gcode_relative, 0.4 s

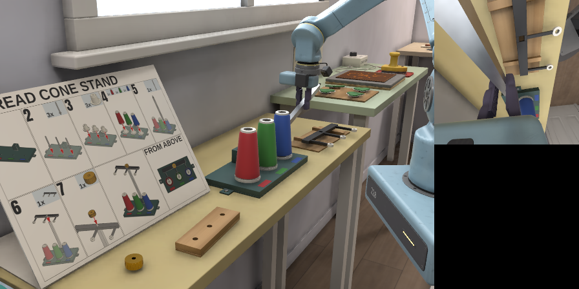R 255 -458 106, 1 -1 -100, -81 58 -2, 13. Camera 504 806 420, 0 -95 -32, -100 0 -1

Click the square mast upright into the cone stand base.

G91 G1 X37.4 Y44.5 Z49.8 A-13.7 B9.2 C-0.8 S0.0
